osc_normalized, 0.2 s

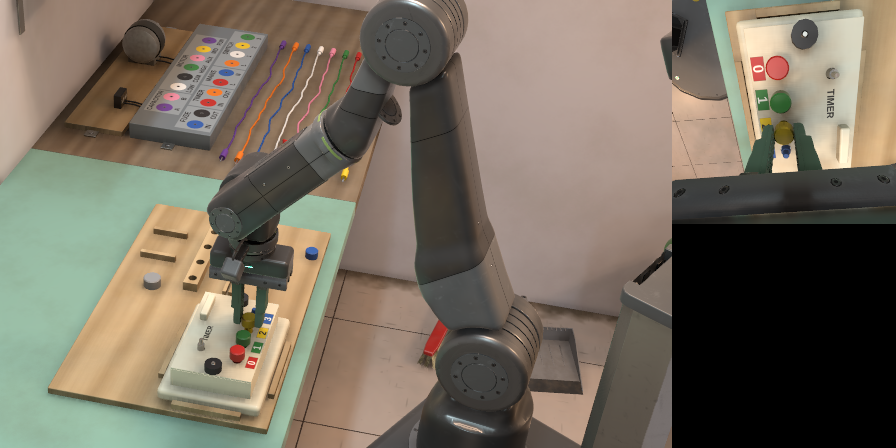R 418 64 94, 0 0 -100, 86 50 0, 20. Base. Camera -423 990 1107, 50 -66 -56, -76 -64 8

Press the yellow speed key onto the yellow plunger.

[-0.003, -0.001, -0.028, 0.000, 0.000, 0.000, 1.00, 0.000, 0.000, 0.000]
